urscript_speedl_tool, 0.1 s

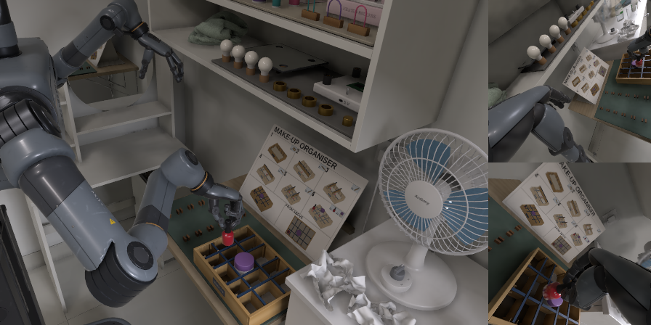R -4 705 805, 16 96 -23, 89 -4 45, 6, tips 16 33 123, 24 57 124, 6 55 124, -13 42 57. L -245 455 1214, 0 100 0, -100 0 0, 96, tips 17 13 122, 29 -106 123, 6 -107 125, -18 -107 121. Base. Camera 1669, 3 54 84, 100 -6 0

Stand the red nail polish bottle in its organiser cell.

speedl(in_tool([0.092, -0.123, 0.014, 0.06, -0.03, 0.24]), a=5) # right
rq_move(255) # right
set_thumb([0.000, 0.000, 0.000]) # right
set_index([0.000, 0.000, 0.000]) # right
set_middle([0.000, 0.000, 0.000]) # right
set_ring([0.000, 0.000, 0.000]) # right
speedl(in_tool([0.000, 0.000, 0.000, 0.00, 0.00, 0.00]), a=5) # left
rq_move(0) # left
set_thumb([0.000, 0.000, 0.000]) # left
set_index([0.000, 0.000, 0.000]) # left
set_middle([0.000, 0.000, 0.000]) # left
set_ring([0.000, 0.000, 0.000]) # left
set_base([0.000, 0.000, 0.00])
